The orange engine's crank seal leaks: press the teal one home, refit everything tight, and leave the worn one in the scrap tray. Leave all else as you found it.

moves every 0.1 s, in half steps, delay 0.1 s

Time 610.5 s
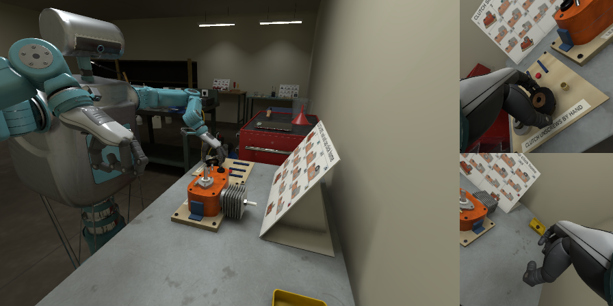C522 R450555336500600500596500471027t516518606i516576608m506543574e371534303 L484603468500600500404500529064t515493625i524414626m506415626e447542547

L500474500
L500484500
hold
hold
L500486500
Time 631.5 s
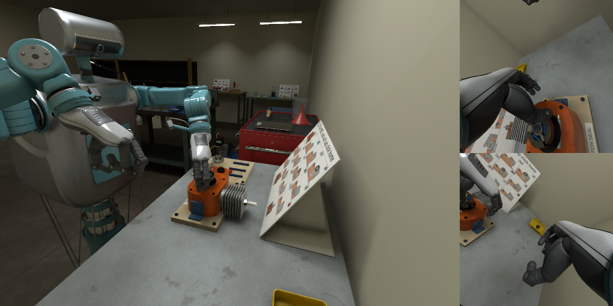C522 R449555336500600500596500471027t516518606i516576608m506543574e371534303 L481580380500600500468500595053t522484625i524417626m506417625e467531475

L529502539500482500500t494508500
L540500532502482500500t492505500
L549500523502482500500t491500500
L551502508500482500500t490495500
L547502493500484500500t492491500e496496484
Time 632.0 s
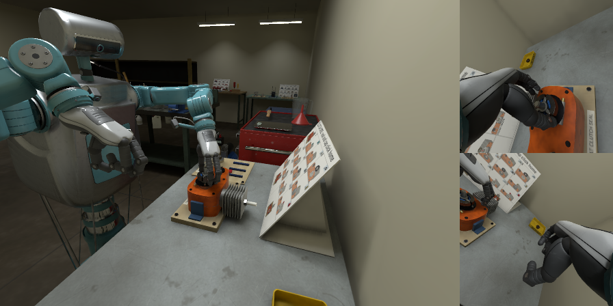C522 R449555337500600500596500471027t516518606i516576608m506543574e371534303 L488580388500600500453500588069t519500624i524417626m506417625e469530482

L536500478500484500500t496489500
L522500467500482500500t499488500
L508500461500482500500t502489500
L494500460500482500500t506491500
L478500466500482500500t508495500
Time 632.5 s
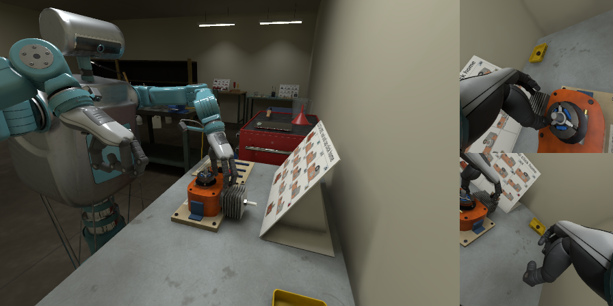C522 R450555337500600500596500471027t516518606i516576608m506543574e371534303 L497580383499600500440499580058t507490623i524417626m506417625e467530474

L465502478500482498500t509500501
L459502493500482498500t509504501
L459502509500480500500t507509502
L466504524500480500500t504512501
L478504537500482500500t501514501e507486523
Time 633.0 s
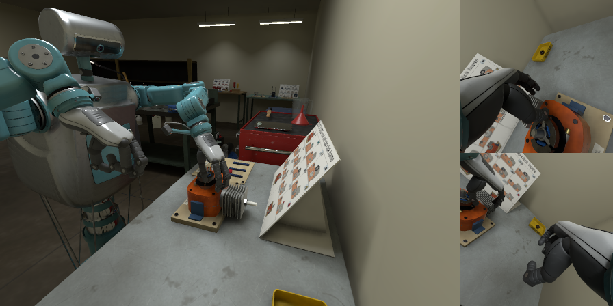C522 R449555336500600500596500471027t516518606i516576608m506543574e371534303 L489580378500600500428500569047t518479623i524417626m506417625e465527469

L493504545500482500500t497513500e508486531
L506504550500482502500t495511500e508490533
L520502548502482500500t492507500
L533502543502482500500t491502500
L542502530500482500500t491497500
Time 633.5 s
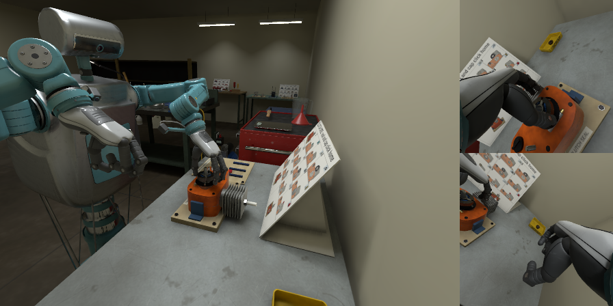C522 R449554337500600500596499471027t516518606i516576608m506543574e371533303 L487580389500600500417500556066t521498624i524417626m506417625e467524476

L544502517500482500500t493492500
L544500501500482500500t496489500
L538500484500482500500t500488500
L527500471500482500500t503488501
L512500464500482500500t506490501
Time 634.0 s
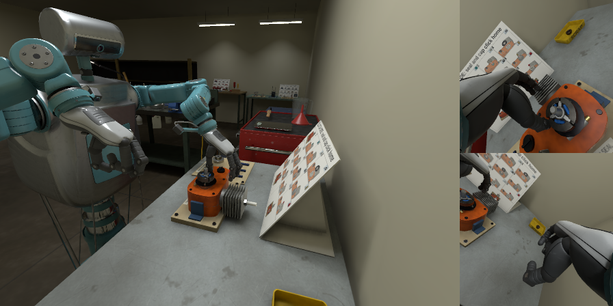C522 R450555337500600500596500471027t516518606i516576608m506543574e371533303 L498581392500600500409500542063t508495623i524417626m506417625e467526475

L496502460500482500500t509494501
L480502462500482500500t510499501
L469502473500482500500t509504501
L460502486500482498500t507508501e493518475
L452502499500482498500t504511501e499524488
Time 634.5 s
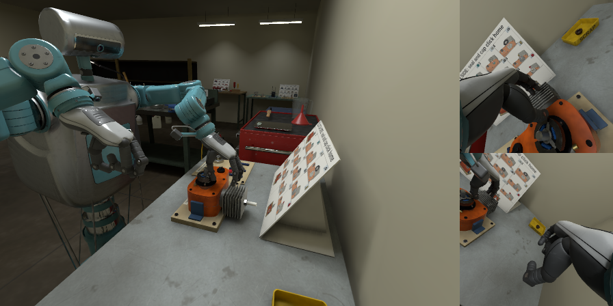C522 R450555336500600500596500471027t516518606i516576608m506543574e371533303 L497580383499600500404499527048t516479624i524417626m506417625e463526463

L445504508500482500500t500512500e499516494
L452502524502482500500t497513500
L469500546502482500500t496504500
L485502548500486500500t496500500
L495502529
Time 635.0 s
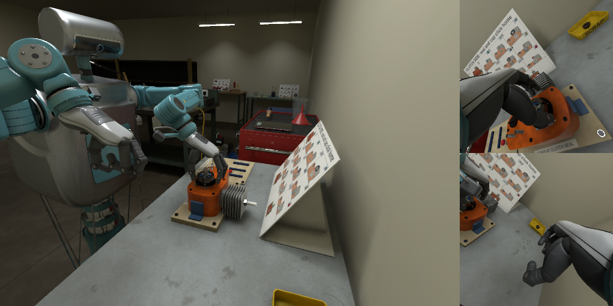C522 R449555336500600500596500471027t516518606i516576608m506543574e371533303 L485581387500600500401500510061t518492625i524417626m506417625e463529464

Lt498498500
hold
hold
hold
Lt500498500i500502500m500503500
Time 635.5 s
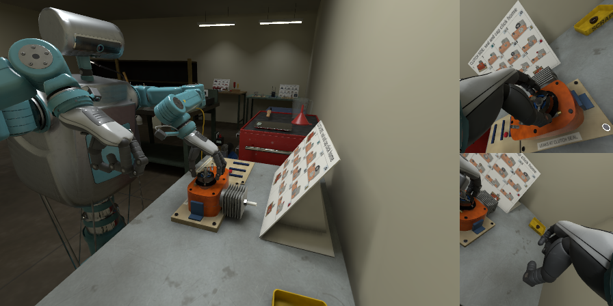C522 R450555336500600500596500471027t516518606i516576608m506543574e371533303 L485581391500600500400500507059t515490625i524417626m506417625e464529467

Lt500496500i500504500m500505500
Lt500496500i500504500
Lt500496500i500505500m500505500
Lt500501500i500506500m500505500
Lm500505500
Lt500499500i500501500m500501500
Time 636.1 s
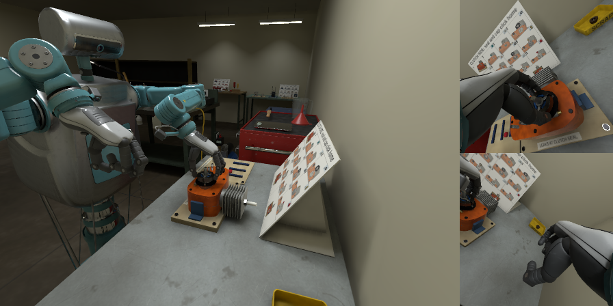C522 R450555336500600500596500471027t516518606i516576608m506543574e371533303 L485581391500600500400500507050t515487625i524422626m506423626e464529467

Lt501486499i499505499m500505499
Lt502474496i499511498m500510497
Lt502467492i498516496m500515495
hold
L500500500500502500500t502467491i498518496m500517495
L500500500500506500500
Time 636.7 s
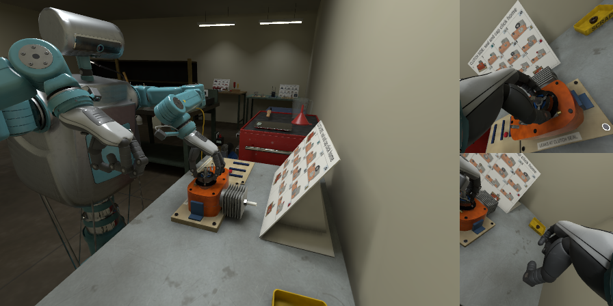C522 R450555336500600500596500471027t516518606i516576608m506543574e371533303 L485581391500600500400500507046t516484625i524424625m506424625e464529467

L500500500500512500500
L500500500500522500500
L500500500500550502500
L500500500500580502500
L500500500500594500500e518508570
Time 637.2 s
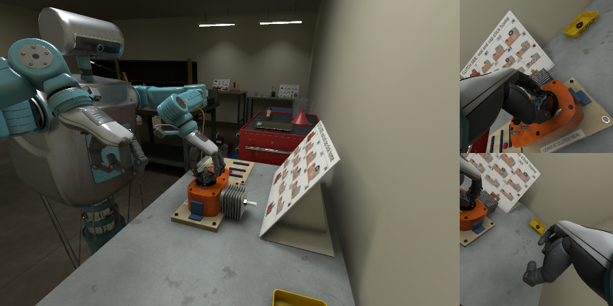C522 R449555336500600500596500471027t516518606i516576608m506543574e371533303 L485581391500600500404500528045t516484625i524424625m506424625e466530472

L498500500500596500500
L498500500500594500500
L498500500498592500500t499468491
L500500500500592500500
L500500500500594500500
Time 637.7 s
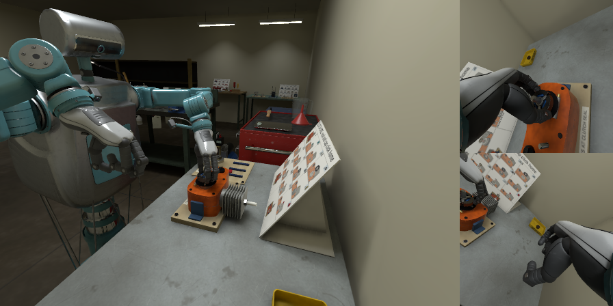C522 R450555336500600500596500471027t516518606i516576608m506543574e371534303 L485581391500600500458500591045t518484625i524424625m506424625e469534486

L498500500500596500500
L498500500500596500500t495468491
L496500500500572500500t492468491
L496500500500542500500
L494500503500520500500t488468491i500519496
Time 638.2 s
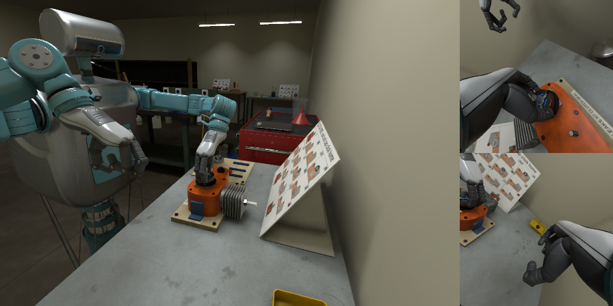C522 R450555336500600500596500471027t516518606i516576608m506543574e371534303 L485581391500600500533500594045t524484624i523423626m505426625e468541477

L492500503502510500500
hold
hold
Lt495481496i500512498m501508497
Lt499497500i500502500m500502500
Lt500501500i500499500m500499500
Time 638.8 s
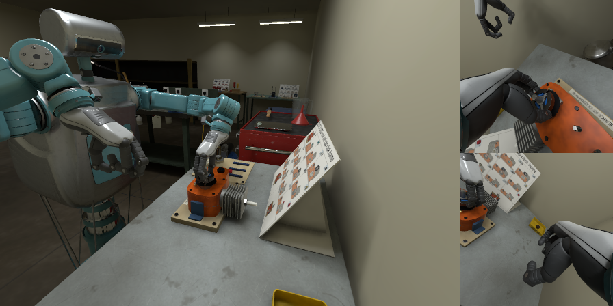C522 R450555336500600500596500471027t516518606i516576608m506543574e371534303 L486581390500600500539501592044t519484624i523423626m505427625e467541475

Lt500501500i500498500m500499500
Lt501501500i500498500m500498500
Lt501501500i500498500m500498500
Lt500506500i500493500m501492500
Lt498507500i500493500m502489500
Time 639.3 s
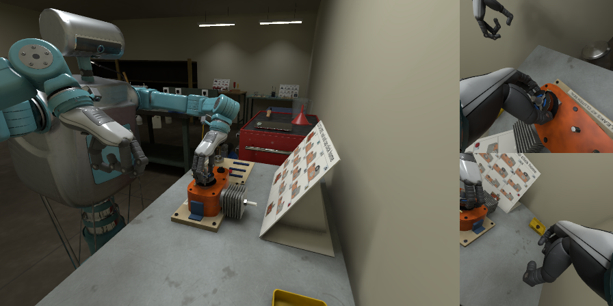C522 R450555336500600500596500471027t516518606i516576608m506543574e371534303 L485581391499600500541500591051t519487625i523420626m504423626e467541475

Lt497505500i501496500
Lt497501500m501497500
L502492500e500488500
L502474500
L500454502
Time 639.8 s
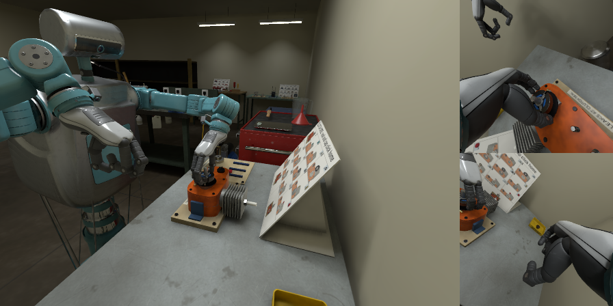C522 R450555336500600500596500471027t516518606i516576608m506543574e371534303 L485580391500600500542500591064t516493625i524415626m506413626e467540475

L498434502t499500500
L501430506500496500500t499499500i500499500
L500446518500488500500t500494500i500502500m500503500
L497470530500478500500t500497500
L496492539500470500500t500493500i500503500m500504499e510490569
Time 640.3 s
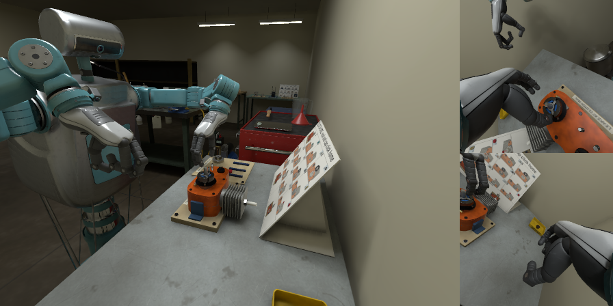C522 R449555336500600500596500471027t516518606i516576608m506543574e371534303 L485566393500600500538500592062t515491625i524415626m506414626e468533476

L497506543500466500500t499500500i500500499m500501500
L497512545500464500500t500498500i500501500m500502500
L497516545500464500500t500493499i500504500m500505500
L497516545500464502500t500501500i500501500m500501500
L495516547500464502500t500494499i500504499m500503499
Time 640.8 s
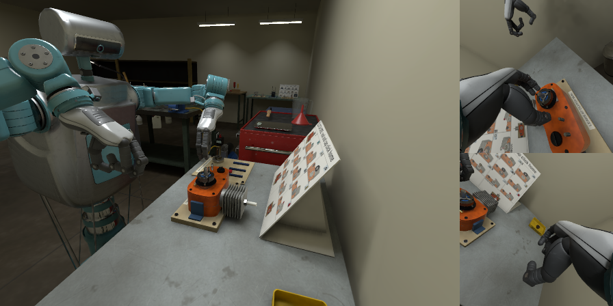C522 R450555336500600500596500471027t516518606i516576608m506543574e371534303 L484567404501600500508500600053t515486625i524418626m506419625e470532495

L495514547500464500500t500502500i500502500m500501500
L495516545500464500500i500501500m501500500
L495516545500464500500t500497500i500502500m500502500e488490554
L497516545500464502500t500499500i500501500m500501500
L497514547500464502500t500497500i500502500m500502500
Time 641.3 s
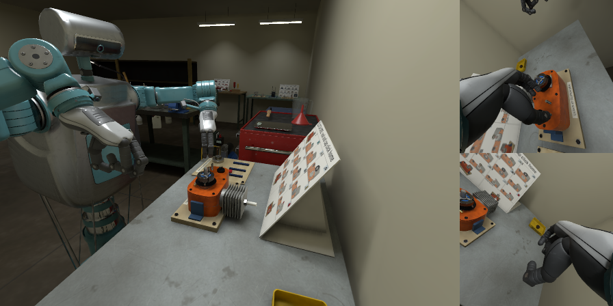C522 R450555336500600500596500471027t516518606i516576608m506543574e371534303 L483571416500600500474500597049t515484624i524421625m507421625e467531511

L495516547500464500500t500490499i499506500m500505499
L495516545500464500500t500499500i500503500m500503500
L497516545500466500500t500495500i500503500m500503500
L497516547500466500500t500503500m500500501
L497516547500464500500t500501500
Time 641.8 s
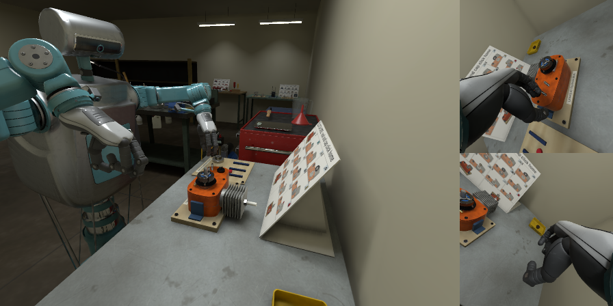C522 R449555336500600500596500471027t516518606i516576608m506543574e371534303 L482575428500600500444500583038t515478624i524426625m506425625e464531522

L495516545502464502500t500494499i500504500m500504499
L495516545502464502500t500498500i500503500m500504500
L497516545500464500500t500494499i500503499m500504499
L497516545500464500500t500502500i500501500m500500501e488500521
L497518543500464500500t500499500m500501500e490498517
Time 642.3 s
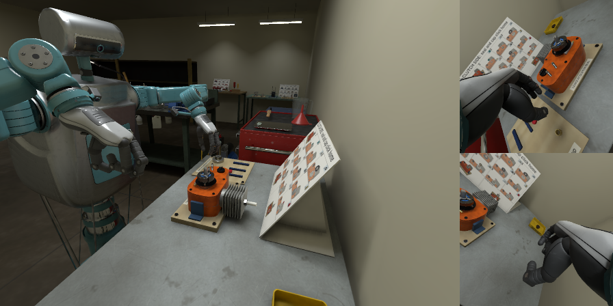C522 R450555336500600500596500471027t516518606i516576608m506543574e371534303 L481579441500600500420500560031t515475624i524429625m506429625e460533530

L496520539502464500500t500493499i500504500m500504499
L498524532502464500500t500499501i500502500m500503500
L497532528500470500500t500495499i500503499m500504499
L497550527500484500500t500504501i500499501m500499501
L498558520t500497500i500501500m500502500
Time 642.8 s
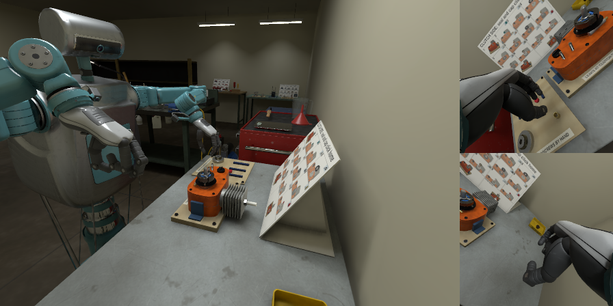C522 R450555336500600500596500471027t516518606i516576608m506543574e371534303 L480585451500600499405500532025t515472624i524432625m506432625e459535533

L499548510t500503501i500499501m500499501
L500532502i500501500
L500518500
L500508500
hold
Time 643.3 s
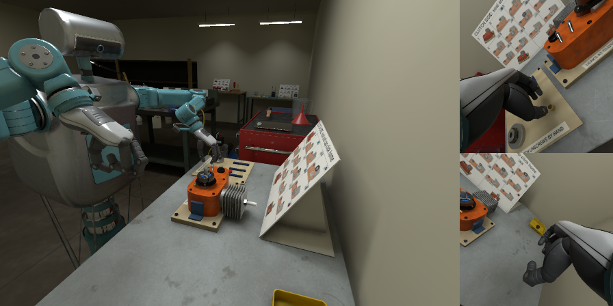C522 R450555336500600500596500471027t516518606i516576608m506543574e371534303 L480596453500600500404500530027t515473624i524432625m506432625e457540534

hold
L498516500
L498534500
L498542500
L500538500e502512496
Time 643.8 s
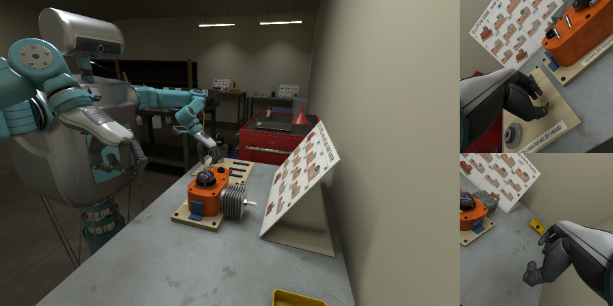C522 R449555336500600500596500471027t516518606i516576608m506543574e371534303 L479600453500600500405500530027t515474624i524432625m506432625e457542534

L500534500
L500526500
L498516500
hold
L500500500
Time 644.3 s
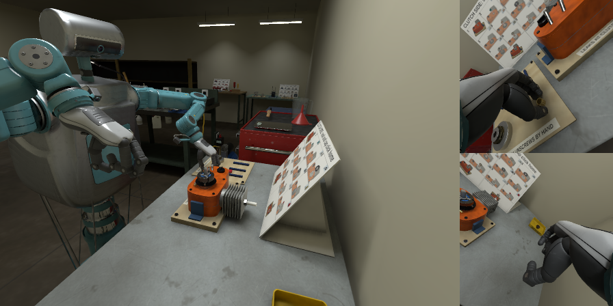C522 R450555336500600500596500471027t516518606i516576608m506543574e371534303 L479608453500600500405500530027t515474624i524432625m506432625e457546534

Lt500498500i500503500m500503500
Lt500495500i500505500m500505500
Li500505500m500505500
Lt500496500i500505500m500506500
Lt500496500i500505500m500505500
Lt500496500i500505500m500506500
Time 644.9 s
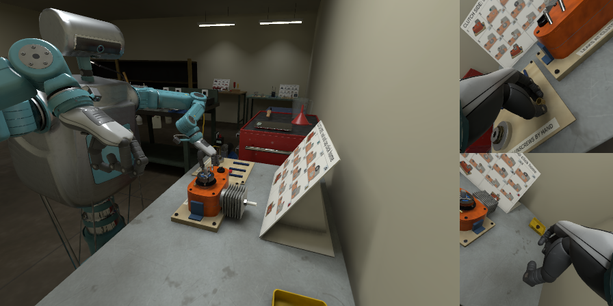C522 R450555336500600500596500471027t516518606i516576608m506543574e371534303 L479608453500600500405500530017t515469624i524438625m506437626e457546534

Lt500496500i500505500m500506500
Lt500501500i500506500m500506500
Lt500497499i500502499m500501499
Lt500492498i499502499m500502498
Lt501489497
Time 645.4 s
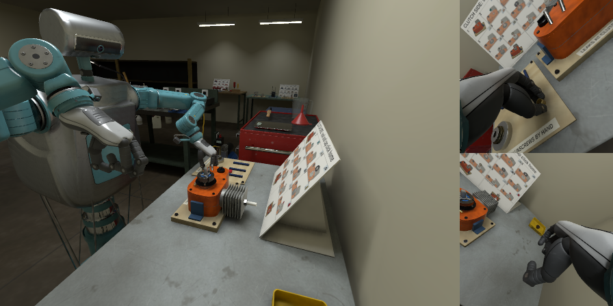C522 R450555336500600500596500471027t516518606i516576608m506543574e371534303 L479608453500600500405500530010t515469625i524444626m506444626e457546534

Li499503499m500504498
hold
Lt500493498i499505498
hold
L500498500
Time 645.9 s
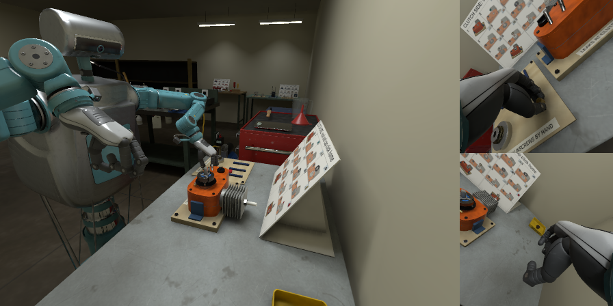C522 R450555336500600500596500471027t516518606i516576608m506543574e371534303 L479608453500600500405500530008t516466624i524443626m507442626e457546534

L500484500
L500466500t501493498i500503499
L500446500t501495499i500502500
L500432496
L503422488i499503499
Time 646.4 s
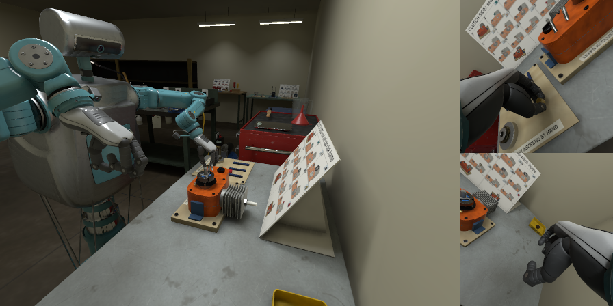C522 R450555336500600500596500471027t516518606i516576608m506543574e371534303 L479601453500600500405500530009t516466624i524443625m507442626e457543534

L503420473m499503499e517454474
L505424451
L506434431t500493498
L508446413
L509458402
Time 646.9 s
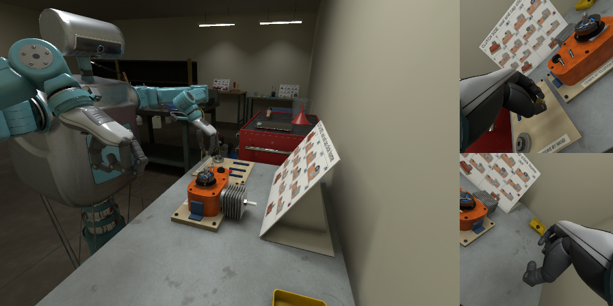C522 R449555337500600500596500471027t516518606i516576608m506543574e371534303 L480581444500600500405500530009t516466624i524443625m506443626e463532525

L509464398e527474396
L509466398e517472397
L509466398m500504498
L509466398t501493498
L509466400t501492498i499504499
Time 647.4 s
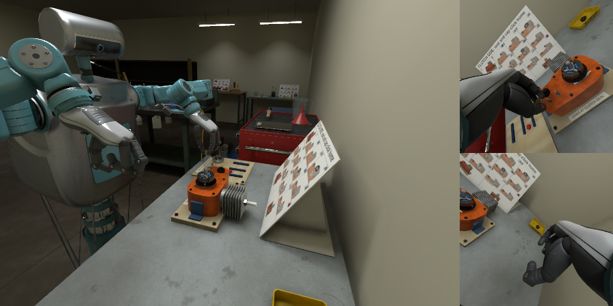C522 R449554336500600500596500471027t516518606i516576608m506543574e371533303 L483571417500600500404500530008t515466624i524443625m506443626e469526497

L507468403
L506482415t500492498
L506500431e485492435
L505516459e492504463
L502524486e499510488
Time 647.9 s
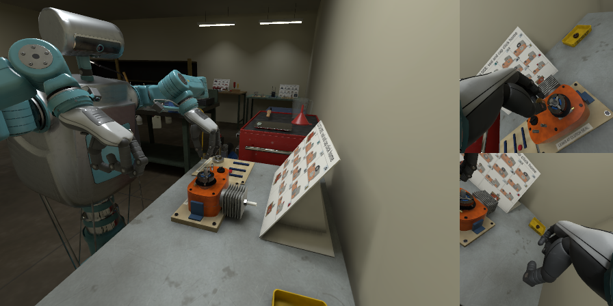C522 R449555336500600500596500471027t516518606i516576608m506543574e371533303 L484565393499600500404499530008t516466624i524443626m506443625e466523474

L502522498e502512500
L502510500
hold
hold
hold
